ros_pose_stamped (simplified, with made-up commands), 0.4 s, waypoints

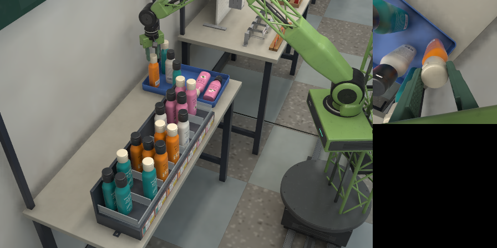R 936 -303 173, 0 0 -100, 89 46 0, 39. Base. Camera 816 1525 1374, -2 -74 -67, -100 2 0
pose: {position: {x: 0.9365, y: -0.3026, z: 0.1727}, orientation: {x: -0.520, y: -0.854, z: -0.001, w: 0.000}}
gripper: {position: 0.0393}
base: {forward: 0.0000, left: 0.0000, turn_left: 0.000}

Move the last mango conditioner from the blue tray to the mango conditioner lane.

pose: {position: {x: 0.9361, y: -0.2782, z: 0.3266}, orientation: {x: -0.647, y: -0.762, z: -0.002, w: 0.000}}
gripper: {position: 0.0295}
base: {forward: -0.0001, left: -0.0001, turn_left: 0.000}
